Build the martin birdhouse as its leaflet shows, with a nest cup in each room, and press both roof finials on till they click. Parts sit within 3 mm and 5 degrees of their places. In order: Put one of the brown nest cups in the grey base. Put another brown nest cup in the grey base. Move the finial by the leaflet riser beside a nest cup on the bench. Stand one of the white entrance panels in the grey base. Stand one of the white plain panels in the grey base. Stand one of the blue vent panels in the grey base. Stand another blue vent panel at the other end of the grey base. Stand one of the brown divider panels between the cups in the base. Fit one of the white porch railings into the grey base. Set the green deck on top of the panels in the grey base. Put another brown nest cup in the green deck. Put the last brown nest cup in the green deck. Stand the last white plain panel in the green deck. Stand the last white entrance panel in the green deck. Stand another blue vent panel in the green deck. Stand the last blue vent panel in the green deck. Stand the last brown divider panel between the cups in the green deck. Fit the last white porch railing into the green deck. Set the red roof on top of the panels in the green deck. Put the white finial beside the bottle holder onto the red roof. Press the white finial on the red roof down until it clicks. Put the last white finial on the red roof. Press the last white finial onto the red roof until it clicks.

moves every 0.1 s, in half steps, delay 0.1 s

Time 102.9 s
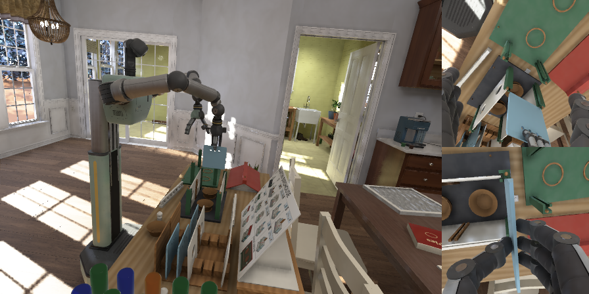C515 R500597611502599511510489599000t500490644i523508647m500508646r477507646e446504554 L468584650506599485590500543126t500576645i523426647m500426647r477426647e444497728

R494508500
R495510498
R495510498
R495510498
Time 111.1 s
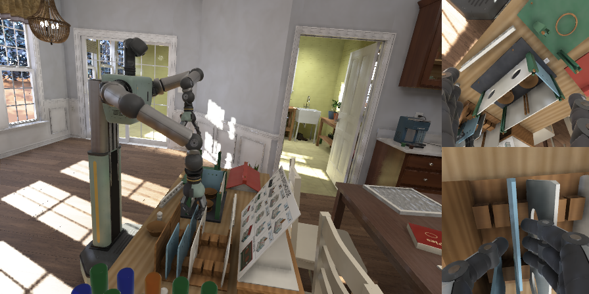C515 R483637485507600499599493490016t500482645i523516646m500516646r477516646e413530495 L458585621508599487581501559126t500576645i523426647m500426647r477426647e454493700

Ri500499500
Rt500504500i500496500m500496500r500496500
Ri500495500
Rt500504500i500495500m500496500r500496500
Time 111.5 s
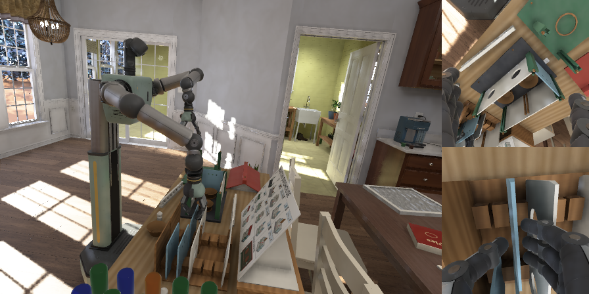C515 R483637485507600499599493490013t500484645i523514647m500515646r477514646e413530495 L458585621508599487581501559126t500576645i523426647m500426647r477426647e454493700

Rt500504500i500495500m500496500r500495500
Rt500504500i500495500m500496500
Rt500504500i500495500m500496500r500495500
Rt500499500i500499500m500496500r500495500
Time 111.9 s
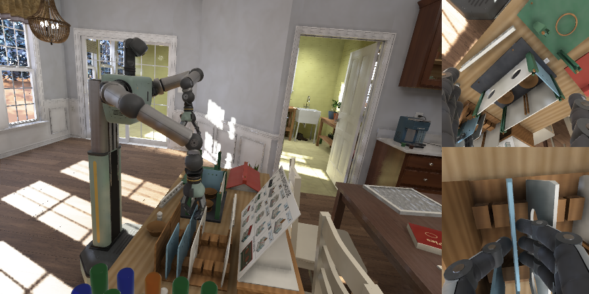C515 R483637485507600499599493490005t500487645i523509647m500510646r477510646e413530495 L458585621508599487581501559126t500576645i523426647m500426647r477426647e454493700

Rt500499500m500496500r500495500
Rm500495500r500501500
Rt500510496i500494498m500498499r500497498
Rt500521491i500489496m500494497r500492496
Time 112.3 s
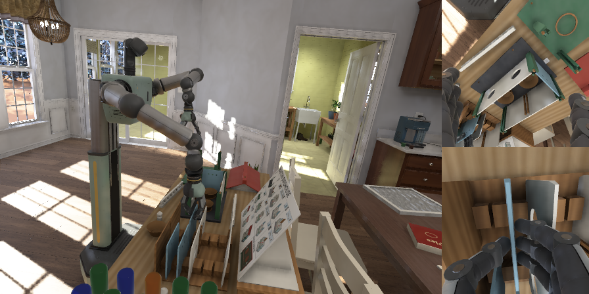C515 R483637485507600499599493490003t500486645i523508647m500507647r477507647e413530495 L458585621508599487581501559126t500576645i523426647m500426647r477426647e454493700

Rt500528484i500485493m500489493r500486493
Rt500526485m500488493
Ri500485493m500487494r500485493
Rt500524486m500487494
hold
R497494503
R497472503
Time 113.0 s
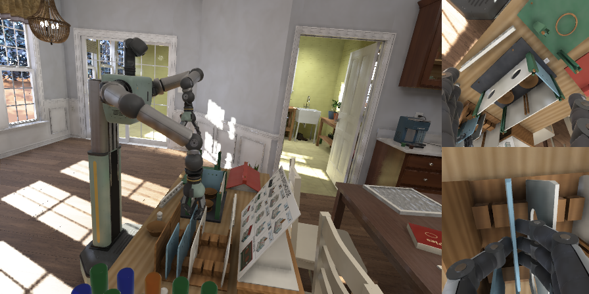C515 R483637485507600499599493490000t500490644i523507647m500507646r477507646e413530495 L458585621508599487581501559126t500576645i523426647m500426647r477426647e454493700

R498444501e499468496
R498420501
R499406503
R499402503
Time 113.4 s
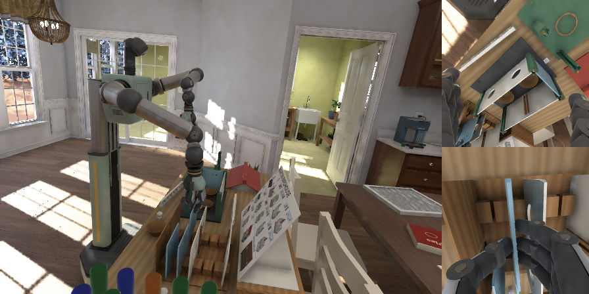C515 R483625485507600499599493490000t500490644i523507647m500507646r477507646e409522493 L458585621508599487581501559126t500576645i523426647m500426647r477426647e455493700

R500402504499496503500
R502404518499474503500
R506402538501448504500e506446515
R507416559501432504500
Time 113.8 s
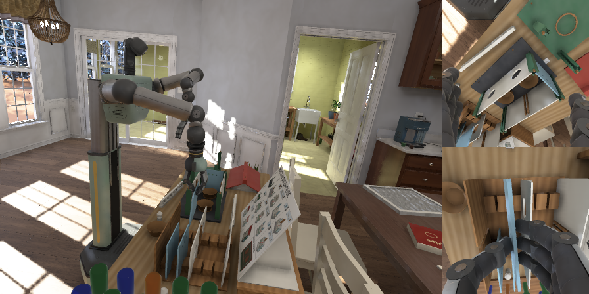C515 R484604488507600500600493504000t500490644i523507647m500507646r477507646e408512493 L458585621508599487581501559126t500576645i523426647m500426647r477426647e454494700

R509434571501428502500
R511454577503426501500 L499496503497500499500
R512466579503426501500
R510474579503428501500
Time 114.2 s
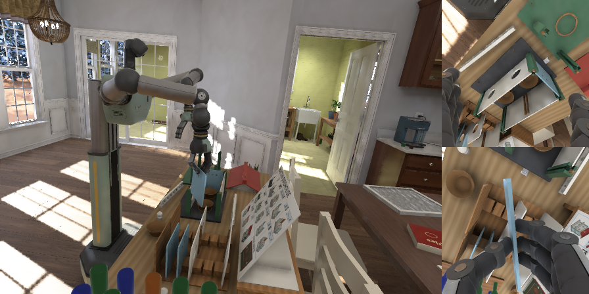C515 R486592503505600504583494555000t500490644i523507647m500507646r477507646e411505497 L458585621509599486581501559126t500576645i523426647m500426647r477426647e454494701

R511480581504428499500
R511488588504428499500e528480530
R512494591503428497500e534482534
R512506590505436496500e533492533
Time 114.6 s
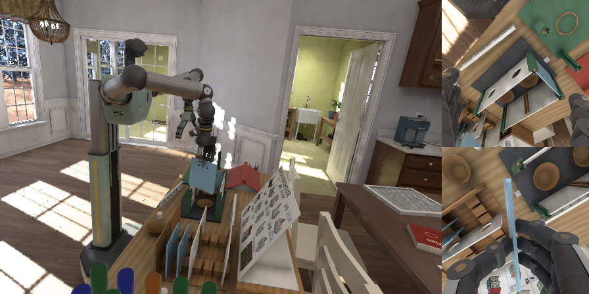C515 R489588520503600508543492590000t500490644i523507647m500507646r477507646e417501503 L458585620509599486581501559126t500576645i523426647m500426647r477426647e454494701

R509522578505446496500
R505532549503466497500
R501536519
R497526503500498500500
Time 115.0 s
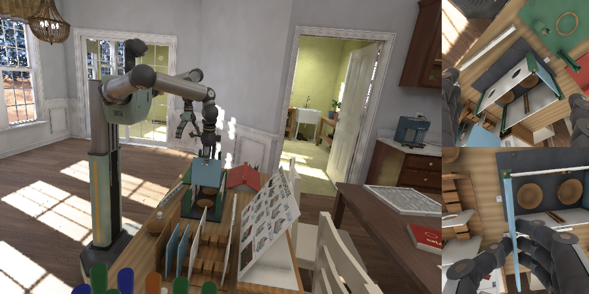C515 R491594534502599511510489599000t500490644i523507647m500507646r477507646e421503506 L458585621509599486581501559126t500576645i523426647m500426647r477426647e454494701

Rt500524487i500484492
hold
hold
hold
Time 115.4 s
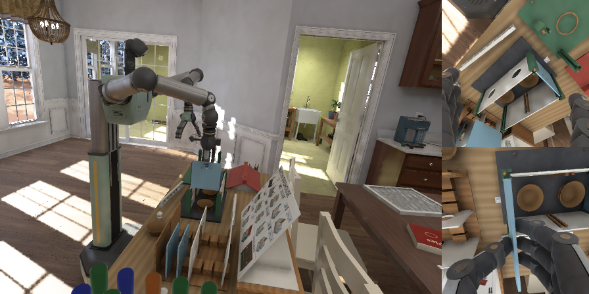C515 R491596534502599511510489599000t500490644i523507647m500507646r477507646e421504506 L458585621509599486581501559126t500576645i523426647m500426647r477426647e454494701

R497500503
R495506504502502499500
R493508505
R495508504
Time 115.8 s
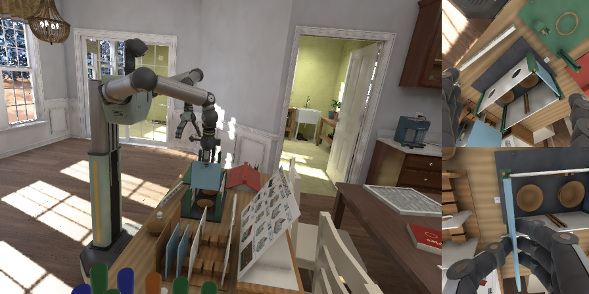C515 R491597534502599512511488599000t500490644i523507647m500507646r477507646e421505505 L458585621509599486581501559126t500576645i523426647m500426647r477426647e454494701

R498508505502500499500
R498508505
R497508503
R496510501
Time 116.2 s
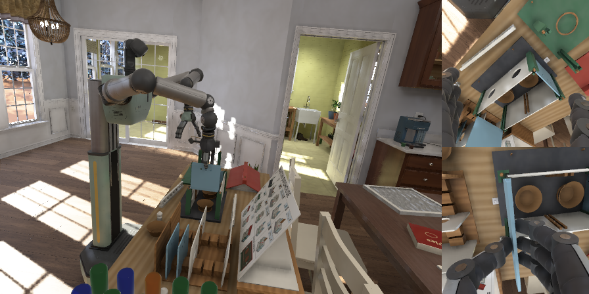C515 R490600535502599513511487599000t500490644i523507647m500507646r477507646e421506505 L458585621509599486581501559126t500576645i523426647m500426647r477426647e454494701

R496508501
R497504503
hold
hold
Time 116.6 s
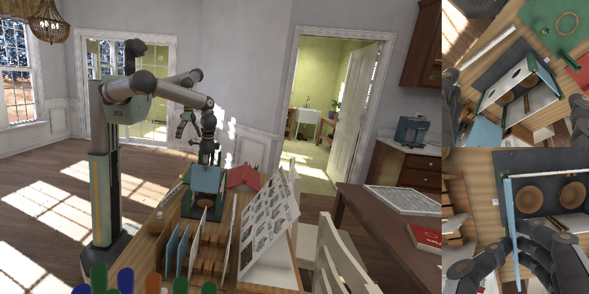C515 R490602535502599513511487599000t500490644i523507647m500507646r477507646e421507505 L458585621509599486581501559126t500576645i523426647m500426647r477426647e454494701

hold
R498526501
R498556501
R496576501
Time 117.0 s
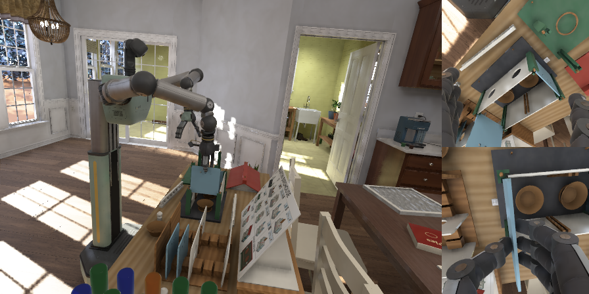C515 R490608535502599513511487599000t500490644i523507647m500507646r477507646e422510505 L458585621509599486581501559126t500576645i523426647m500426647r477426647e454494701

R497582503e518542508
R496586501e519540512
R496584501
R497570503
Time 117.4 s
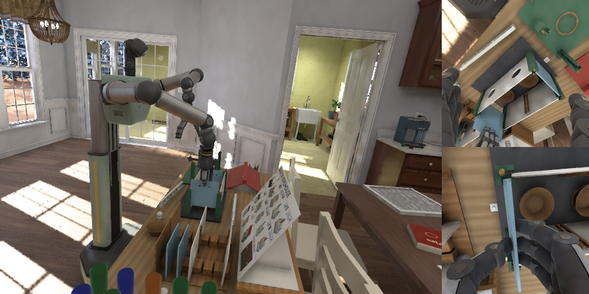C515 R491626535502599513511487599000t500490644i523507647m500507646r477507646e426519507 L458585621509599486581501559126t500576645i523426647m500426647r477426647e454494701

R495556504
R495538504e508534505
R495524504e505532502
hold
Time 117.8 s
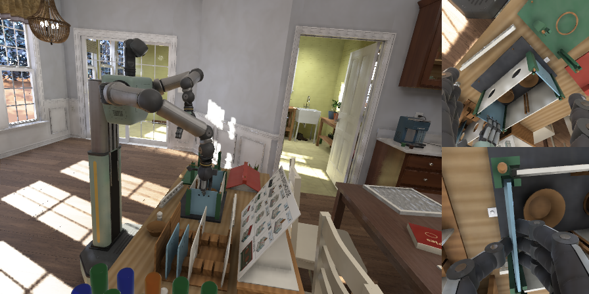C515 R491636535502599513511487599000t500490644i523507647m500507646r477507646e427526507 L458585620509599486581501559126t500576645i523426647m500426647r477426647e454494701

R494502502
hold
Rt500523488i500483492
Rt500518491i500487494m500490495r500489495
R495498504t500506498i500496499m500497499r500496499
R495496504t500499500i500501500m500501500r500501500
hold
R494496502i500501500m500501500r500501500
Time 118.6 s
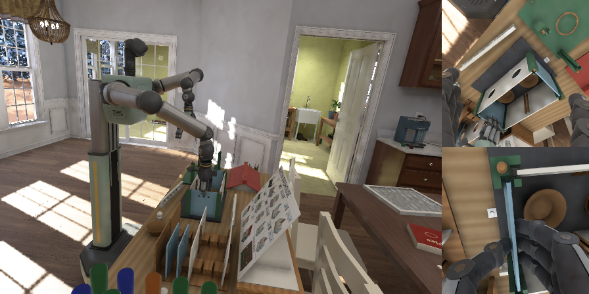C515 R491636535502599513511487599004t500487645i523508647m500508646r477508647e427527507 L458585621509599486581501559126t500576645i523426647m500426647r477426647e454494701

Rt500500499i500501500m500501500r500501500
Rt500498499i500503500m500503500r500503500
R499496503t500495500i500508500m500506500r500507500
Rt500494500i500507500m500506500
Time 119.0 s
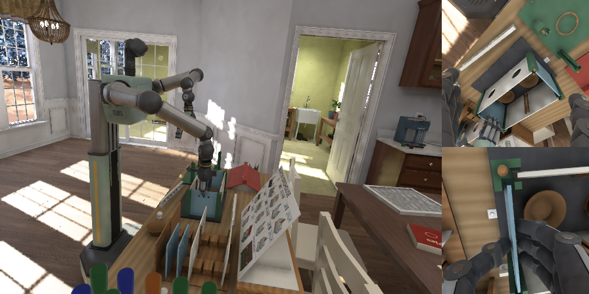C515 R490636535502599513511487599008t500485644i523511647m500511646r477511647e427526507 L458585621509599486581501559126t500576645i523426647m500426647r477426647e454494701

hold
R498488501t500499500
R498468501498502501500
R494454489498508501500m500501500
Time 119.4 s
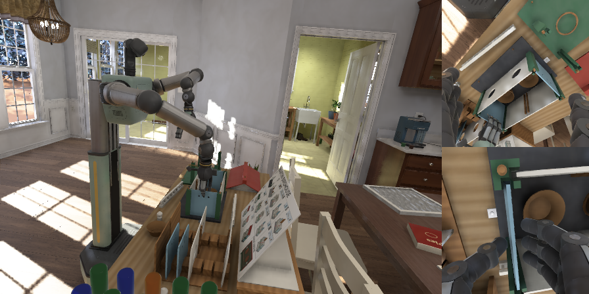C515 R490633535502599512511488599016t500482645i523516647m500515646r477516647e426525507 L458585621509599486581501559126t500576645i523426647m500426647r477426647e454494701

R484454463498516501500
R473460433499528503500
R467466410497540503500
R461472395497550503500
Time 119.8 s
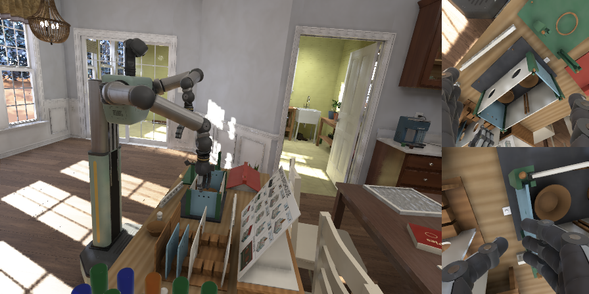C515 R486624522503599510531489594016t500482645i523516647m500516646r477516647e418521499 L458585621509599486581501559126t500576645i523426647m500426647r477426647e454494701

R460476391497556503500e450490463
R461480393497558503500
R460482391495562504500
R458484392495564504500
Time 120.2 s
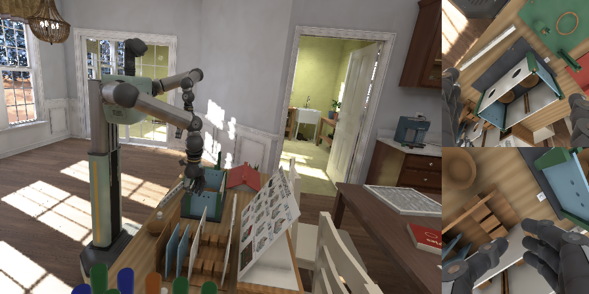C515 R477620498504600507569492572016t500482645i523516647m500516646r477516647e406520491 L458585621509599486581501559126t500576645i523426647m500426647r477426647e454494701

R458486392496566501500
R458488392496564501500
R458492392496562501500
R461494393496558500500
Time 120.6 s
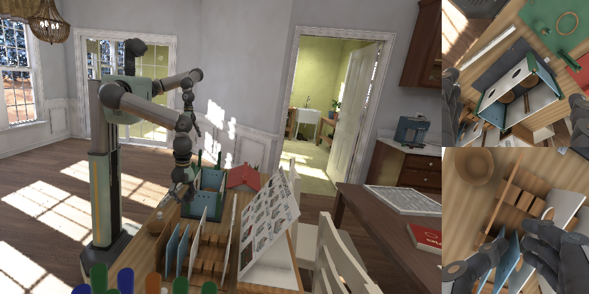C515 R468618473505600503595494531016t500482645i523516647m500516646r477516647e397522486 L458585621509599486581501559126t500576645i523426647m500426647r477426647e454494701

R461496393497554499500e486504492
R460502397497548499500e497504497
R468508414497536499500
R475518439497524499500
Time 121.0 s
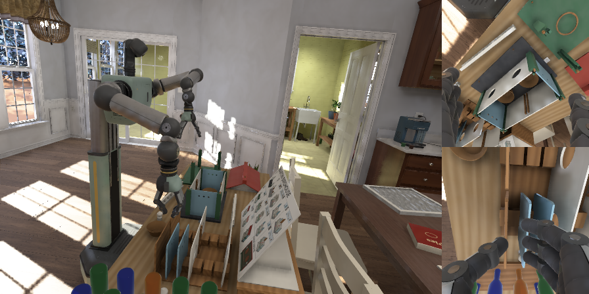C515 R461620451506600500600494496016t500482645i523516647m500516646r477516647e395524485 L458585621509599486581501559126t500576645i523426647m500426647r477426647e454494701

R486524469497514499500
R495522491
R497510503
hold
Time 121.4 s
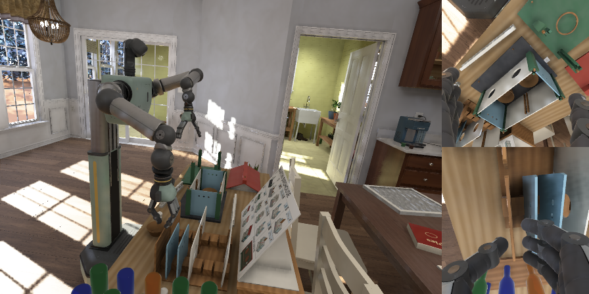C515 R459624447506600499599494490016t500482645i523516647m500516646r477516647e396526485 L458585621509599486581501559126t500576645i523426647m500426647r477426647e454494701

hold
hold
R492528503
R487556505
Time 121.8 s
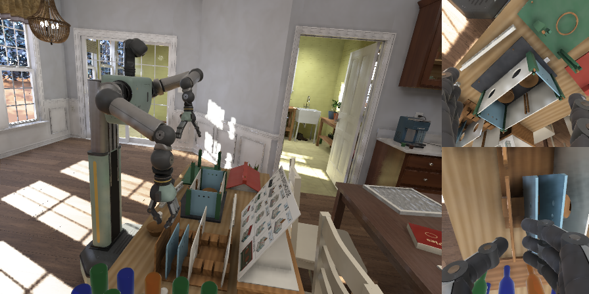C515 R459627447506600499599493490016t500482645i523516647m500516646r477516647e395528485 L458585621509599486581501559126t500576645i523426647m500426647r477426647e454494701

R489560506
R495550504
R497528503
hold
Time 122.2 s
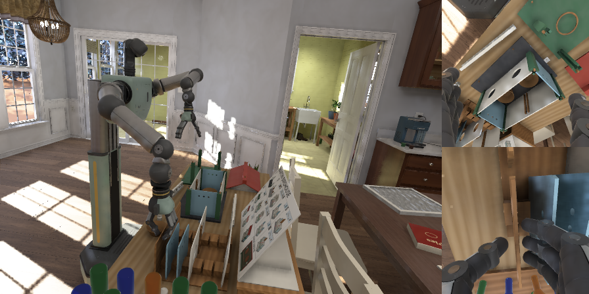C515 R458638447506600499599494490016t500482645i523516647m500516646r477516647e397533486 L458585620509599486581501559126t500576645i523426647m500426647r477426647e454494701

hold
hold
Ri500497500m500499501r500498500
Rt500504501i500494500m500496501r500495500
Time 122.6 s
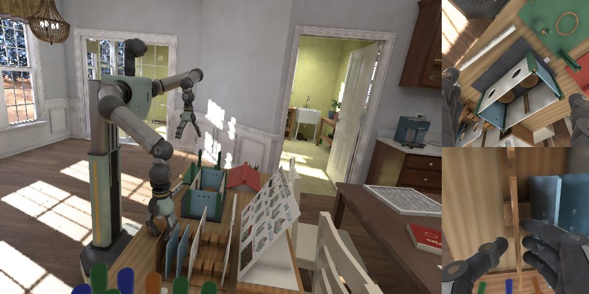C515 R458637447506600499599494490016t500482645i523516647m500516647r477516647e397533486 L458585621509599486581501559126t500576645i523426647m500426647r477426647e454494701

Rm500495500r500495500
Rt500505501i500494500m500494500r500494500
Rt500506500i500494500m500493500r500494500
Rt500506500i500494500m500494500r500494500
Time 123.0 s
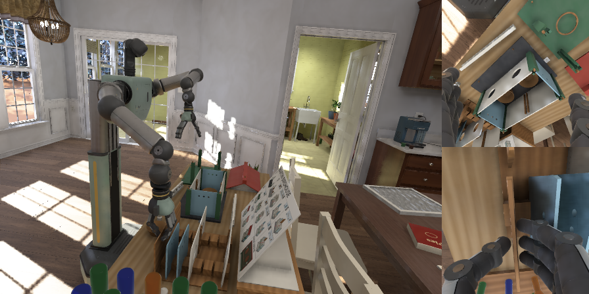C515 R458638447506600499599494490006t500487646i523509647m500510647r477509647e397533486 L458585621509599486581501559126t500576645i523426647m500426647r477426647e454494701

Ri500498499m500494499r500495499
Rt500511495i500494497m500495497r500495497
Rt500520489i500489495m500491495r500491495
Rt500528483i500485493m500487493r500487493
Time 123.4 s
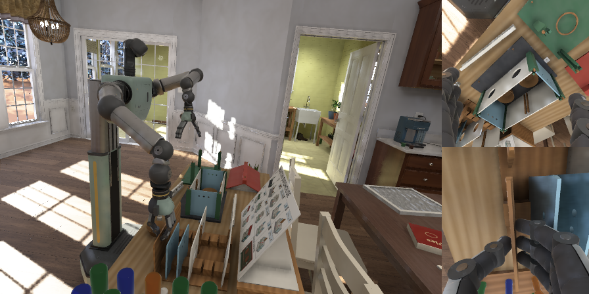C515 R458638447506600499599494490001t500489645i523508647m500508647r477507647e397533486 L458585621509599486581501559126t500576645i523426647m500426647r477426647e454494701

Rt500526484
R499492503i500484492m500486493r500485493
R499466503
R499436503
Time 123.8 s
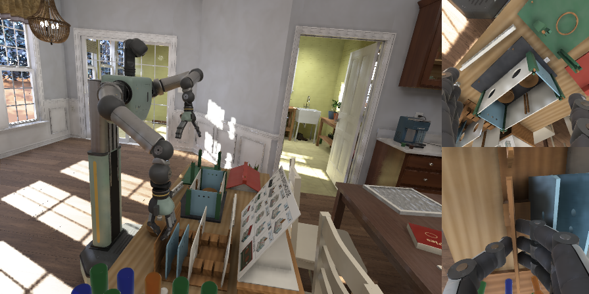C515 R458635447506600499599493490000t500490645i523507647m500507646r477507646e396531486 L458585621509599486581501559126t500576645i523426647m500426647r477426647e454494701

R497416503
R497404503e490460495
R497400503e493458498
R499400503e496462500
